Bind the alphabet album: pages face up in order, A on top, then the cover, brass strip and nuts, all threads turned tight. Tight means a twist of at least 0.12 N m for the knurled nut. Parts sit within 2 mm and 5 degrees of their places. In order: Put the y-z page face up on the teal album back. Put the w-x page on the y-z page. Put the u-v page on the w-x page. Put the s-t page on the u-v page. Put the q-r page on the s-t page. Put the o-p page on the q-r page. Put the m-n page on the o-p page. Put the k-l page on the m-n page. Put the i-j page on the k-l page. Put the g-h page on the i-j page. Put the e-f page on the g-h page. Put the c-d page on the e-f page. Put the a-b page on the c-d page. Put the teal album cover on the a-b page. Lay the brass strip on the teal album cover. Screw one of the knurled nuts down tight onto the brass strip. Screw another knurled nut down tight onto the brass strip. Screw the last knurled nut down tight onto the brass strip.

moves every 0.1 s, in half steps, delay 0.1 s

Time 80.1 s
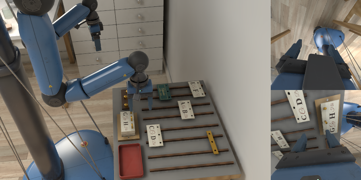C542 R502702452500600500400500493065e427666436 L439701569500600500529500404094e376662525

R584498560
R586498558
R586500558
R586500558
R588502557
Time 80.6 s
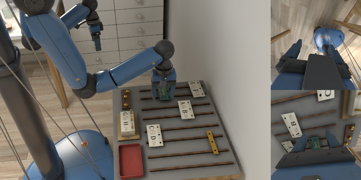C542 R525702468499600500400499493065e452662444 L439701569500600500529500404094e376662525

R588502557
R586504558
R586508558
R584512558
R581516555
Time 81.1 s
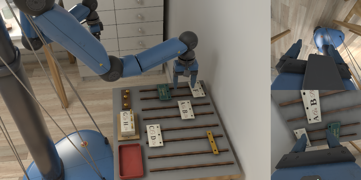C542 R549704484499600500400499492065e475650455 L439701569500600500529500404094e376662525

R570524545
R555530535
R535528522
R515524510
R504514501
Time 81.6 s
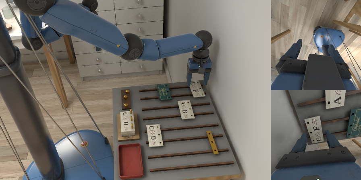C542 R562711493499600500400499493065e490636462 L439701569500600500529500404094e376662525

hold
hold
hold
R498514501500496500500
R498526501500494500500
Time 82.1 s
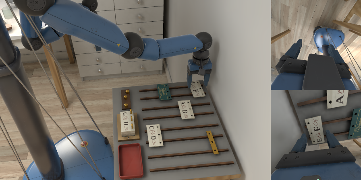C542 R562713493500600500400500491065e490635462 L439701569500600500529500404094e376662525

R498526501
R500520500
R500514500
R500506500
R500502500
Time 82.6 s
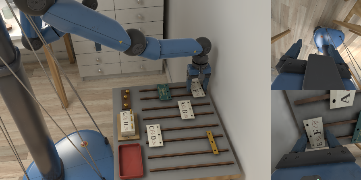C542 R561718493500600500401500490065e492633463 L439701569500600500529500404094e376662525

hold
R500498500500500500485
hold
hold
R500500500
hold
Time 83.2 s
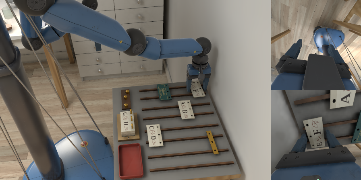C542 R561718493500600500401500490060e492633463 L439701569500600500529500404094e376662525

hold
R500492500
R498480499
R490466494
R477454483
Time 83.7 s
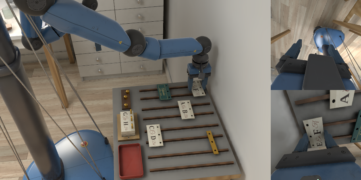C542 R561715493500600500401500490053e489636462 L439701569500600500529500404094e376662525

R462450473
R442456460500502500500
R424466450
R417476444
R414484440
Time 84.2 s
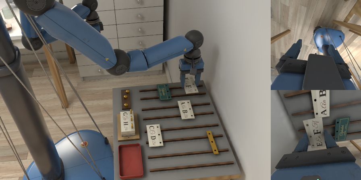C542 R547704483501600500400501491053e470653452 L439701569500600500529500404094e376662525

R412492441
R412498441
R412500441
R412500441
R412500441
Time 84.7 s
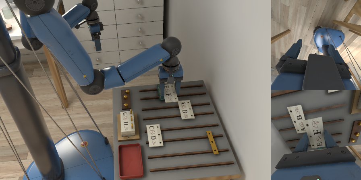C542 R523702467501600500400501491053e446663442 L439701569500600500529500404094e376662525

R413502438499502502500
R414502440
R414500440
R414500440
R417500444500502500500
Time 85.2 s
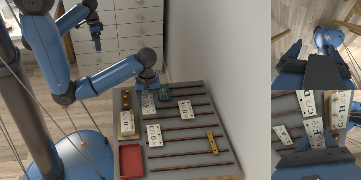C542 R499702450500600500400500492053e421665435 L439701569500600500529500404094e376662525

R427500451
R440500460
R460504473
R477506483
R490504492
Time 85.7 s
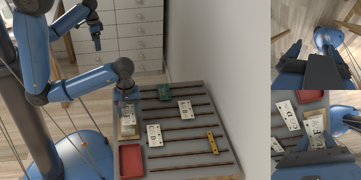C542 R483702439500600500400500493053e405663435 L439701569500600500529500404094e376662525

hold
hold
hold
R501502504
R502504506
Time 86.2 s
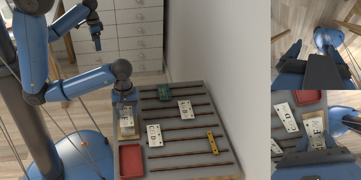C542 R482703439500600500400500493053e405663435 L439701569500600500529500404094e376662525

R503506503
R502508501
R500512500
R498514501
R498516501
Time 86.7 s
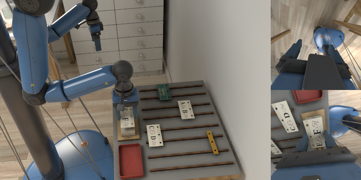C542 R483706440500600500400500493053e404663434 L439701569500600500529500404094e376662525

R500516500
R500516500
R500514500500500500512
R500510500
hold
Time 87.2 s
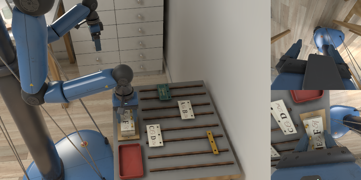C542 R483710440500600500400500493053e404662434 L439701569500600500529500404094e376662525

R500502500
hold
hold
hold
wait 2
R499488498
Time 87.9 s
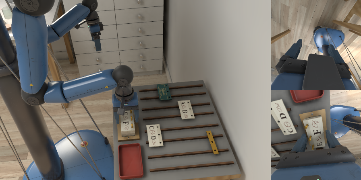C542 R483710440500600500400500493065e404662434 L439701569500600500529500404094e376662525

R503476497
R520466490
R542464480
R564474468
R580490460
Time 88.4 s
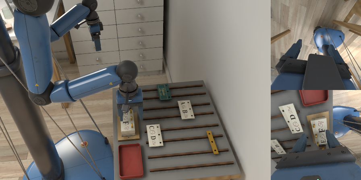C542 R491703435500600500400500493065e414664436 L439701569500600500529500404094e376662525

R584504457
R578516460
R558530470
R537538482
R516534491
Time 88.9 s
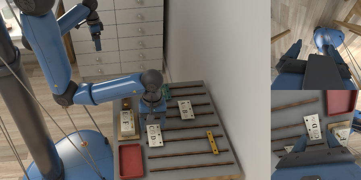C542 R509708426499600500400499493065e431665435 L439701569500600500529500404094e376662525

R503526497
hold
R500504500
hold
hold
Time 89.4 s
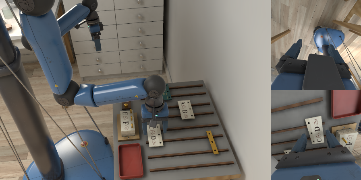C542 R510712426500600500400500493065e431665435 L439701569500600500529500404094e376662525

R498512501
R498526501
R498528501
R500520500
R500512500
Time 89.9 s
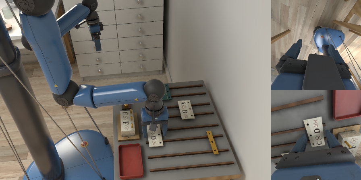C542 R509717426500600500400500493065e431665436 L439701569500600500529500404094e376662525

R500506500
hold
R500500500
R500500500500500500485
hold
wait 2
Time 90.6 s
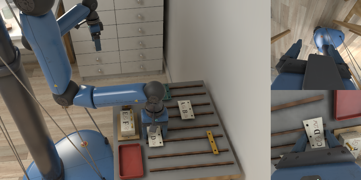C542 R509718426500600500400500493057e430665436 L439701569500600500529500404094e376662525

hold
hold
R500498500
R500488500
R498474501
R493456504
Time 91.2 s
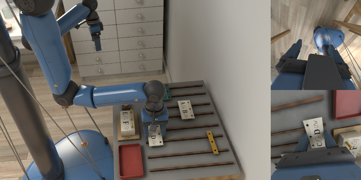C542 R509715426500600500400500493053e431665436 L439701569500600500529500404094e376662525

R484440509
R460440519
R437450529
R423470537
R417488539
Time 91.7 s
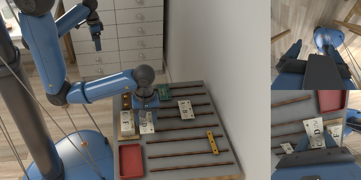C542 R497702432500600500400500493053e420665436 L439701569500600500529500404094e376662525

R426498534
R441502526
R461504519
R476506511
R489504505
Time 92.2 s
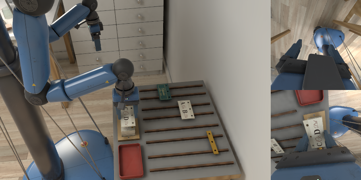C542 R483702438500600500400500493053e405663435 L439701569500600500529500404094e376662525

hold
hold
hold
R501502502
R502506506
R501508504
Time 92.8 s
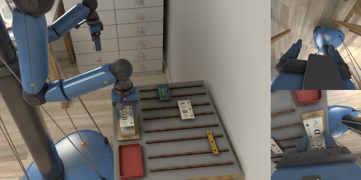C542 R482703439500600500400500492053e405663435 L439701569500600500529500404094e376662525

R502508501
R500512500
R500514500
R500516500
R500516500500500500512
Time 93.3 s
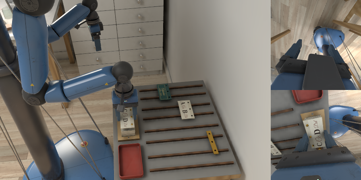C542 R483707440500600500400500493053e404662434 L439701569500600500529500404094e376662525

R500514500
R500512500
hold
hold
hold
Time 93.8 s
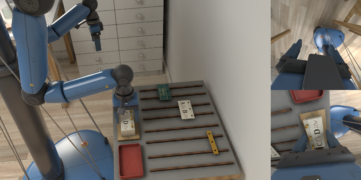C542 R483709440500600500400500493065e404662434 L439701569500600500529500404094e376662525

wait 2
R502486499
R509472502
R534466512
R561468521
R586480529
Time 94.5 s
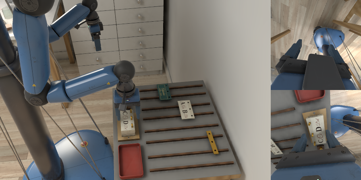C542 R488704441500600500400500493065e413664435 L439701569500600500529500404094e376662525

R602494533500500500500
R606500534
R604502534
R602504535
R602508535
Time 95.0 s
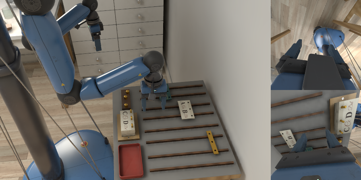C542 R515703450499600500400499492065e442664438 L439701569500600500529500404094e376662525

R602512535
R599516531
R586524527
R568530521
R539530514
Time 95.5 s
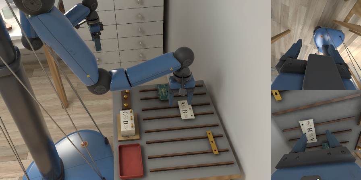C542 R541708459499600500400499492065e465657443 L439701569500600500529500404094e376662525

R516524506
R504514501
hold
hold
hold
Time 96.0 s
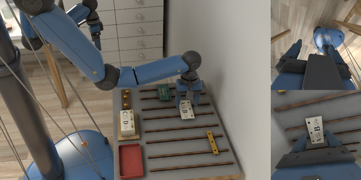C542 R545712460500600500400500493065e467656444 L439701569500600500529500404094e376662525

R500514500500502500500
R498526501500504500500
R498526501500504500500
R500522500
R500514500
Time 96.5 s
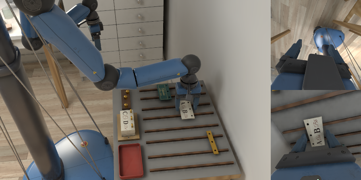C542 R545717460500600500400500495065e467656444 L439701569500600500529500404094e376662525

R500506500
hold
hold
R500500500500500500485
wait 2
R500498500
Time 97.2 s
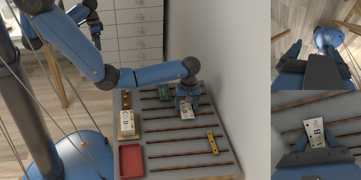C542 R545718460500600500400500495057e467656444 L439701569500600500529500404094e376662525

hold
hold
R498498501
R498486501
R493470498
R475452490
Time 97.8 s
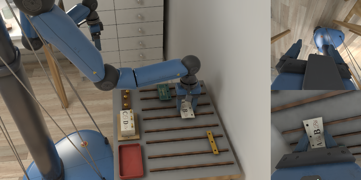C542 R545715460500600500400500495053e466657444 L439701569500600500529500404094e376662525

R452442484
R427448476500498500500
R406462467
R397476463
R395486464
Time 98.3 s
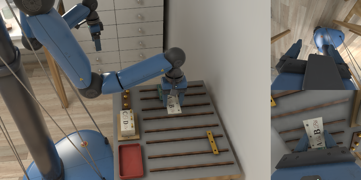C542 R524703453500600500400500494053e447663439 L439701569500600500529500404094e376662525

R393494464
R393498464
R395498464
R398500465
R407500469498498501500
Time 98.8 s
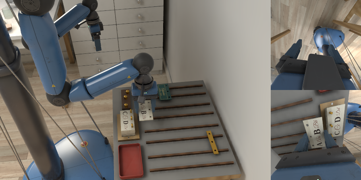C542 R496702443500600500400500494053e419665435 L439701569500600500529500404094e376662525

R422500473
R447502481
R470506489
R486504495
hold
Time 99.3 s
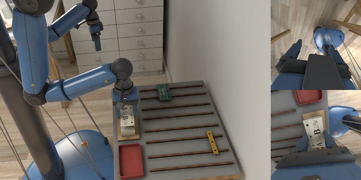C542 R482703439500600499400500493053e405663435 L439701569500600500529500404094e376662525

hold
hold
R501502504
R502506506
R501508504
R500510500502498499500
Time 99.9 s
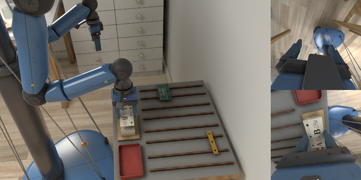C542 R483703439500600499400500493053e405663434 L439701569500600500529500404094e376662525

R500512500
R500514500500500500500
R500516500
R500516500500500500512
R500510500
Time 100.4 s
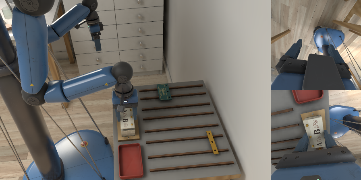C542 R483707439500600500400500493053e404662434 L439701569500600500529500404094e376662525

R500506500
hold
hold
hold
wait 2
R501486502
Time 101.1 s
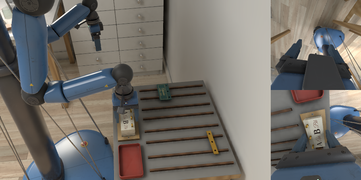C542 R483709439500600500400500492065e404662434 L439701569500600500529500404094e376662525

R506474509
R524470529
R543474553
R558484569
R567494579
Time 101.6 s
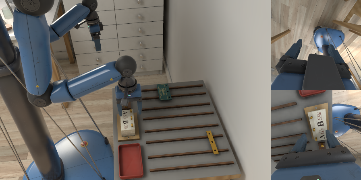C542 R489702448500600500400500492065e416665433 L439701569500600500529500404094e376662525

R570500583
R568502583
R568504583
R568506583
R568512583
